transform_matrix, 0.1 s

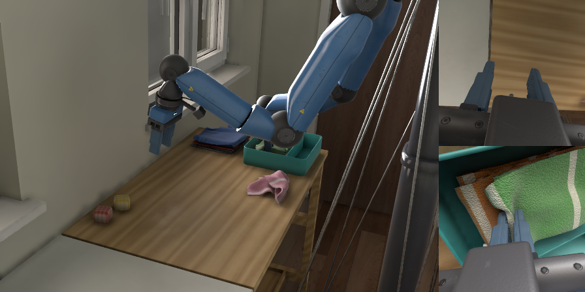R 475 -383 66, 1 -39 -92, 4 -92 39, 10. L 528 368 332, 21 -5 -98, 0 -100 5, 47. Base. Camera -154 1469 875, 39 -84 -39, -90 -43 4
right matrix: 0.999 0.036 0.013 0.475 0.038 -0.919 -0.393 -0.383 -0.002 0.393 -0.920 0.066; gripper: 0.010
left matrix: 0.978 -0.004 0.211 0.528 0.008 -0.998 -0.054 0.368 0.211 0.055 -0.976 0.332; gripper: 0.047
base: 0.000 0.000 0.000

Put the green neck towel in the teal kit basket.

right matrix: 0.999 0.042 0.017 0.474 0.046 -0.913 -0.406 -0.381 -0.001 0.407 -0.914 0.065; gripper: 0.006
